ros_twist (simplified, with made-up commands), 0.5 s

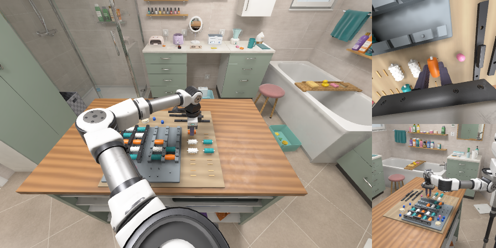R 738 -122 47, -1 -1 -100, 99 -16 0, 24. Base. Camera 251 -13 589, 71 -11 -70, -16 -99 0

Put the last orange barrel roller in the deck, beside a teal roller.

twist: {linear: {x: -0.067, y: 0.145, z: 0.088}, angular: {x: -0.20, y: 0.03, z: 0.00}}
gripper: {position: 0.000}
cmd_vel: {linear: {x: 0.000, y: 0.000}, angular: {z: 0.000}}
